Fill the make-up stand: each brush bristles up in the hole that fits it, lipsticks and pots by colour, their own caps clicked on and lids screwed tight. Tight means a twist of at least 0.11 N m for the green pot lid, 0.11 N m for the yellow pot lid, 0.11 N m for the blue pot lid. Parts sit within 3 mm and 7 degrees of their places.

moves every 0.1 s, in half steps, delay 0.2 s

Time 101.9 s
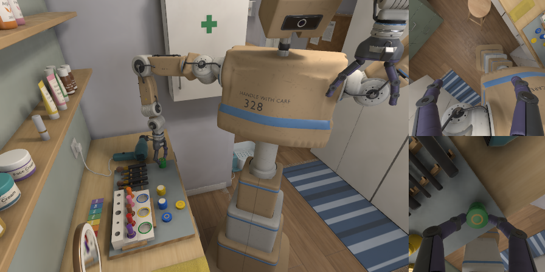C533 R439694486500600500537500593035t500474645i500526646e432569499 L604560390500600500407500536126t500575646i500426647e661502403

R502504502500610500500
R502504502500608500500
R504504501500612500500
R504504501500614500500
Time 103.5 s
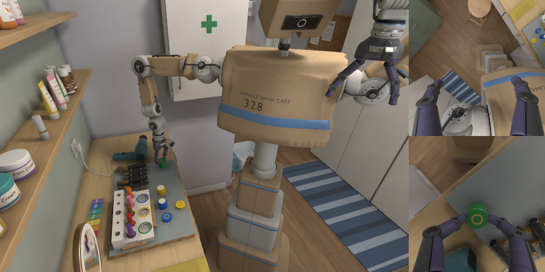C533 R439695486500600500455500411035t500474645i500526646e432570498 L604560390500600500407500536126t500575646i500426647e661502403

R502506500500610500500
R502504500500612500500
R502504500500604500500
R502504500498568500500
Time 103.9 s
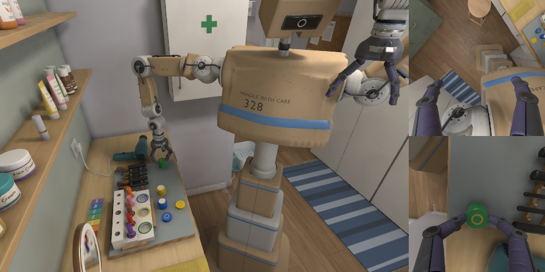C533 R439695486500600501405500468035t500474645i500526646e432570498 L604560390500600500407500536126t500575646i500426647e661502403

hold
R502504500500506500500
hold
hold
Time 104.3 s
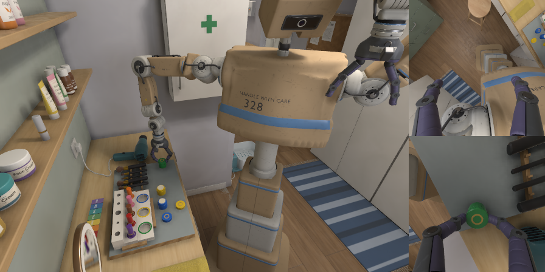C533 R439695486500600500400500507035t500474645i500526646e432570498 L604560390500600500407500536126t500575646i500426647e661502403

R502496500
R502490500500492500500
R502490500500454500500
R502492500500412500500
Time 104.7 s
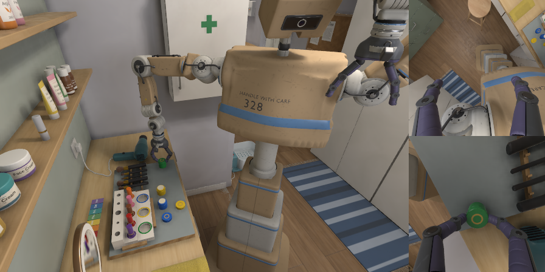C533 R439694486500600500400500507035t500474645i500526646e432569498 L604560390500600500407500536126t500575646i500426647e661502403

R504496501500392500500
R504496501500386500500
R502496502500386500500
R500496502500384500500
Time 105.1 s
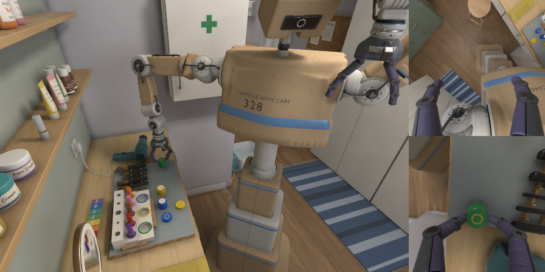C533 R439694486500600501409500458035t500474645i500526646e432569498 L604560390500600500407500536126t500575646i500426647e661502403

R500498502500386498500
R502498500500384498500
R502496502500384500500
R504496501500384500500
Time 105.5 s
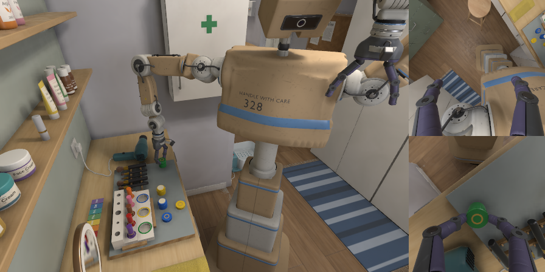C533 R439694486500600500477500403035t500474645i500526646e432569498 L604560390500600500407500536126t500575646i500426647e661502403

R502496500500386500500
R502498502500386500500
R502498502498386500500
R502498500498384500500
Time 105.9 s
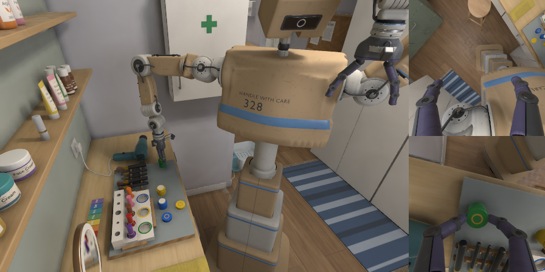C533 R439693486500600501555500417035t500474645i500526646e432568498 L604560390500600500407500536126t500575646i500426647e661502403

R502496500500386500500
R500496502500384502500
R502496502500386500500
R502496500500388500500
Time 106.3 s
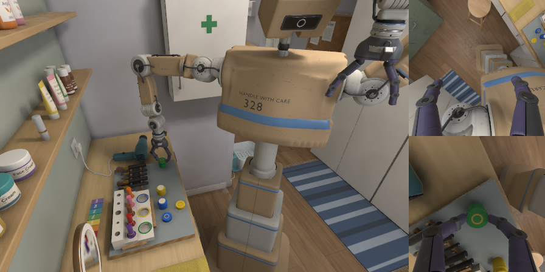C533 R439694486500600500599500484035t500474645i500526646e432568498 L604560390500600500407500536126t500575646i500426647e661502403

R502496500500384500500
R502498502500386500500
R502498502500386500500
R502498502500394500500
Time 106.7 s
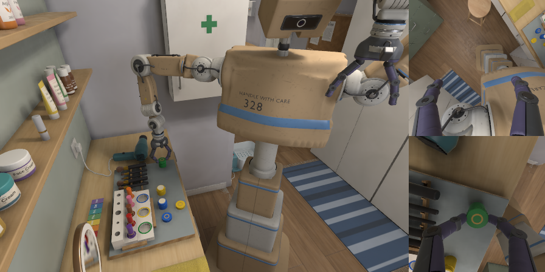C533 R439693486500600500579500561035t500474645i500526646e432568498 L604560390500600500407500536126t500575646i500426647e661502403

R502500500498430500500
R502504500
R502504502500496500500
hold
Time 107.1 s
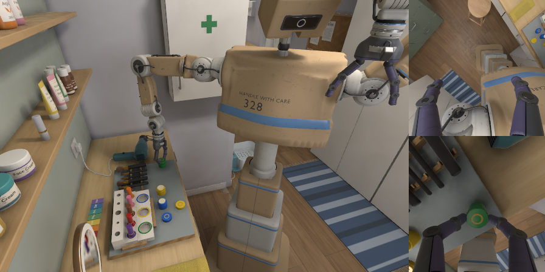C533 R439694486500600500530500595035t500474645i500526646e432569497 L604560390500600500407500536126t500575646i500426647e661502403

hold
hold
R502500502500502500500
R502504502500516500500
R502506502500536502500
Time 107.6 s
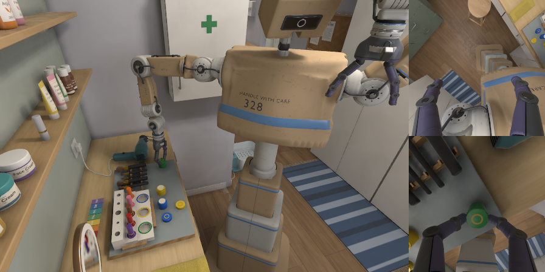C533 R439694486500600500530500595035t500474645i500526646e432569497 L604560390500600500407500536126t500575646i500426647e661502403

R502508502500568502500
R502508502500594500500
R502508502500610500500
R502510502500614500500
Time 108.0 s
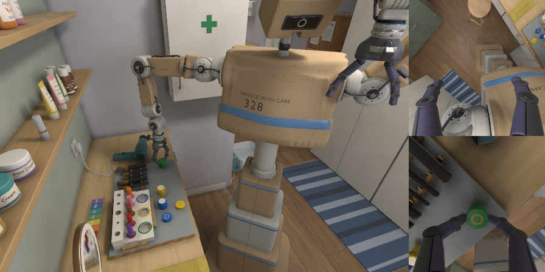C533 R439695486499600500559500581035t500474645i500526646e432570497 L604560390500600500407500536126t500575646i500426647e661501403

R504510501500614500500
R504510501500612500500
R504510501500612500500
R504510501498612500500
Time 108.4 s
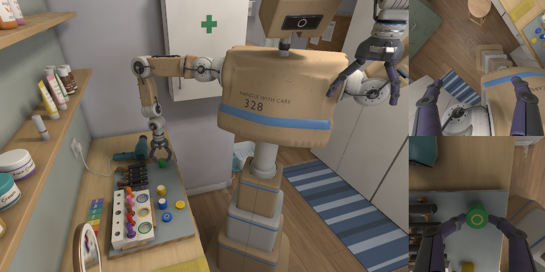C533 R439695486499600500599500515035t500474645i500526645e432570497 L604561390500600500407500536126t500575646i500426647e661502403

R504510501498614500500
R504510501500614500500
R504512501500612498500
R504512501500612498500
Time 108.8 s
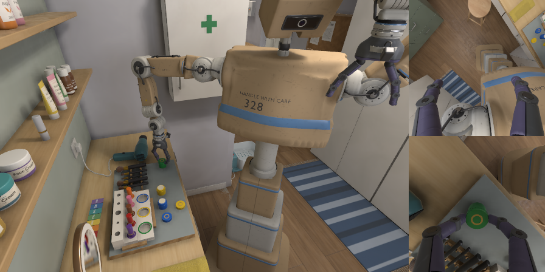C533 R439695486499600500580501440035t500474645i500526645e432570497 L605561390500600500407500536126t500575646i500426647e661502403

R504510501500614500500
R504510499500612500500
R504512499500614500500
R504512499500612500500
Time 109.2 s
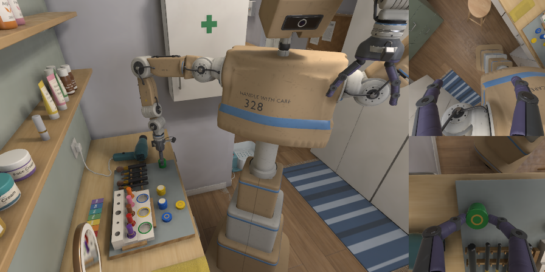C533 R439695486499600500514501401035t500474645i500526645e432570497 L605561390500600500407500536126t500575646i500426647e661502403

R504510499500614500500
R502510500498614498500
R502510500498614498500
R502510500500612500500
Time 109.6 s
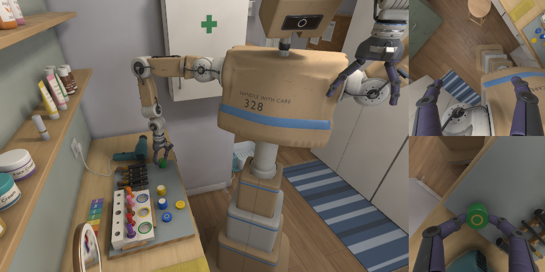C533 R439696486500600501440500420035t500474645i500526645e432571497 L605560390500600500407500536126t500575646i500426647e661502403

R502512500500612500500
R502512500500606500500
R502512500500572500500
hold
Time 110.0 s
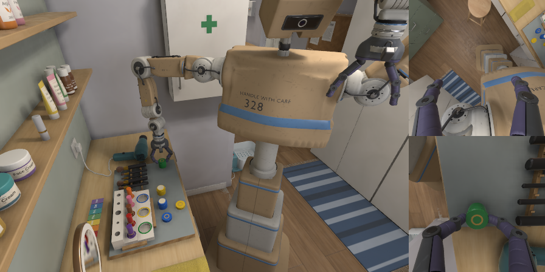C533 R439696486500600500401500485035t500474645i500526645e432571497 L605561390500600500407500536126t500575646i500426647e661502403

R502510502500508500500
hold
hold
R502488498500500498500t500528489i500459481
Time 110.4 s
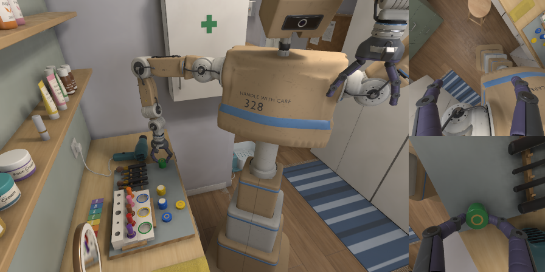C533 R439696486500600500400500507035t500474645i500526645e432571497 L605561390500600500407500536126t500575646i500426647e661502403

R502464488500494498500t500524491i500464484
R500446464500478500500t500522493i500467487
R502438439500460500500t500520493i500470488
R504448416500440500500t500519494i500472490
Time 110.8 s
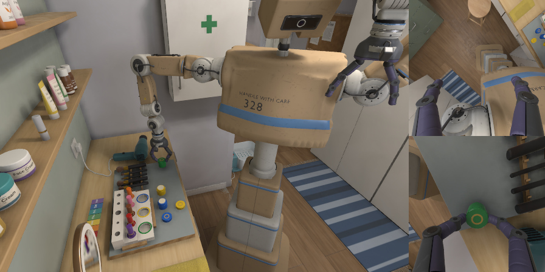C533 R439691484501600500400501503036t500474645i500526646e432568497 L604560390500600500407500536126t500575646i500426647e661502403

R504464400500426500500t500518495i500473491
R502480392500420500500t500517495i500474491
R502488388500416500500i500475492
R502494390500418500500t500516495i500476492
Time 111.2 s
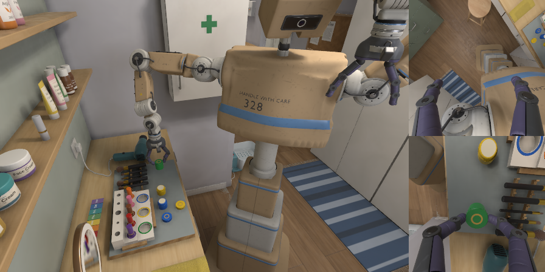C533 R439682466500600500409500459036t500473645i500526646e431565496 L604560390500600500407500536126t500575646i500426647e661502403

R504496388500418500500
R504496388500418500500
R504496388500418500500
R504498390500418502500i500477492e505552406
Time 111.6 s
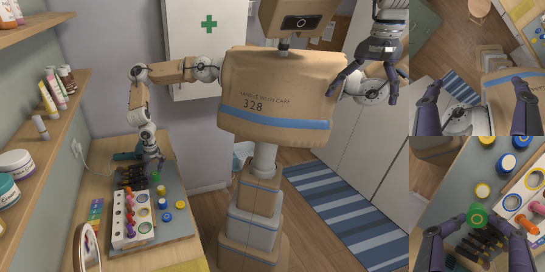C533 R439682443501600500447500415036t500473646i500526646e430578487 L604560390500600500407500536126t500575646i500426647e661502403

R504498390500418502500
R502496390500418502500
R504498390500416500500e518512390
R504498390500418500500e522492385
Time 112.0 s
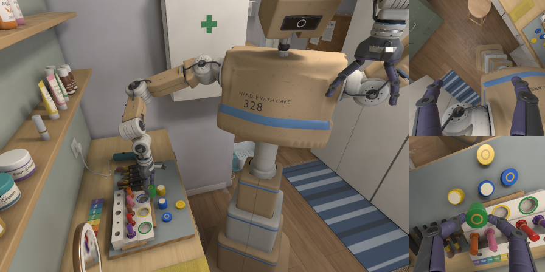C533 R439682420501600500503500400036t500473646i500526646e431589469 L604560390500600500407500536126t500575646i500426647e661502403

R502498390498422502500e530490388
R501506398498434502500
R502518415498454502500
R503528443500474502500
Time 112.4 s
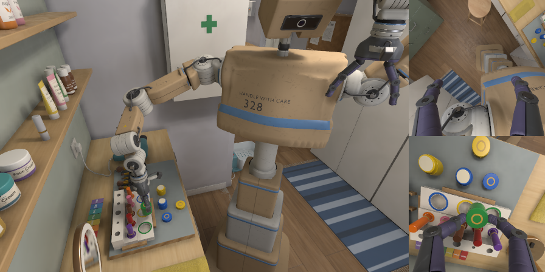C533 R439682396500600501556500417036t500473646i500526646e435590446 L604560390500600500407500536126t500575646i500426647e661502403

R501530471500490502500
R501522492
R502506500498500500500
R502498502
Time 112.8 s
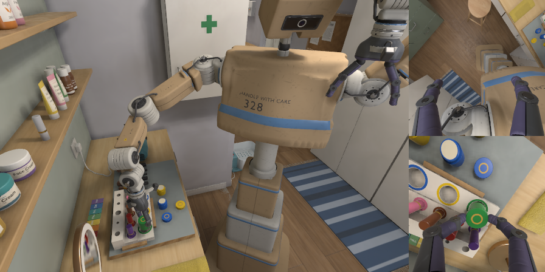C533 R439688386500600501569501428036t500473646i500526646e444592432 L604560390500600500407500536126t500575646i500426647e661502403

hold
hold
hold
R500506502
R500516502t500512497i500482495
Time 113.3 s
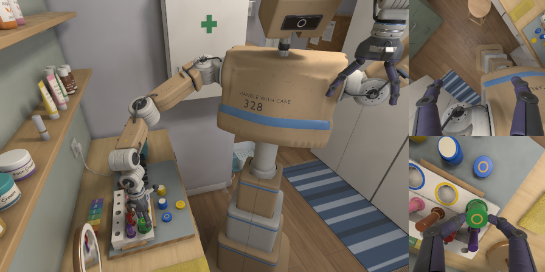C533 R439689385500600501569501428036t500473646i500526646e444593431 L604560390500600500407500536126t500575646i500426647e661502403

R502520502t500504499i500494499
R501516504t500499500i500501500
R501510504t500497500i500503500
Rt500495500i500505500
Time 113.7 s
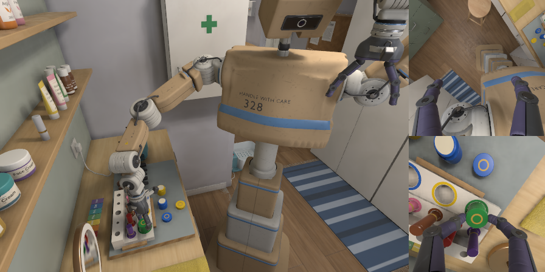C533 R439691385500600501569501428037t500473646i500526646e446595430 L604560390500600500407500536126t500575646i500426647e661502403

Rt500493500i500507500
R502496502t500495500i500505500
hold
R505490503500496500500
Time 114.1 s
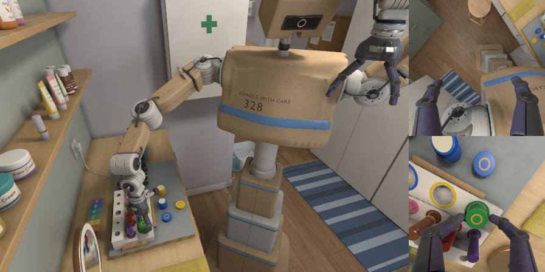C533 R439694385500600501569501428045t500469646i500530647e447595430 L604560390500600500407500536126t500575646i500426647e661502403

R510476509500490500500
R519466519500476500500
R534470535500448500500
R549480549500422500500
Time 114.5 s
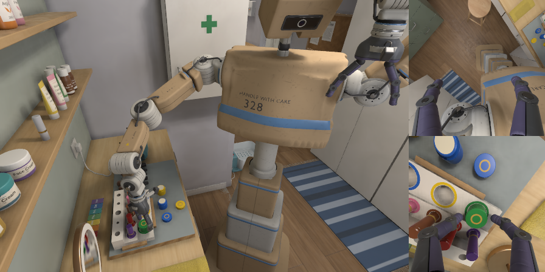C533 R440692386500600501571501430053t500465646i500534646e445595431 L604560390500600500407500536126t500575646i500426647e661502403

R558490559500406500500
R563494563500398498500
R565498564502392498500
R563498561502394500500e487490518
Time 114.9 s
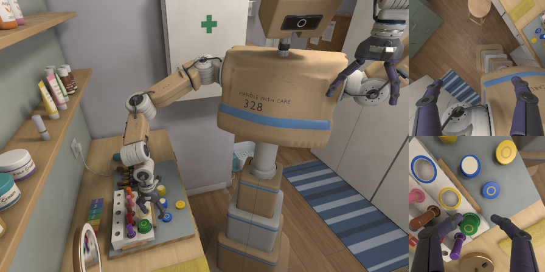C533 R448688394499600500596501471053t500465646i500534646e439592440 L604560390500600500407500536126t500575646i500426647e661502403

R563502561500394500500e492494513
R560508559500398498500e496500511
R558518557502402498500
R546528547502420500500
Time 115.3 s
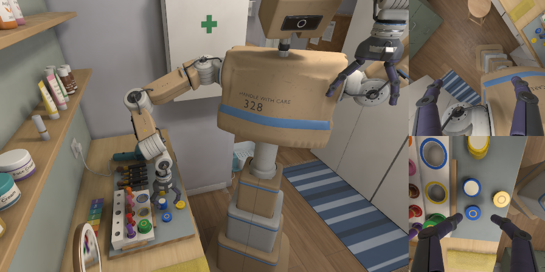C533 R461688407499600500589501545053t500465646i500534646e436590445 L604560390500600500407500536126t500575646i500426647e661502403

R532536531500448500500
R517534517500474498500
R507520507
hold
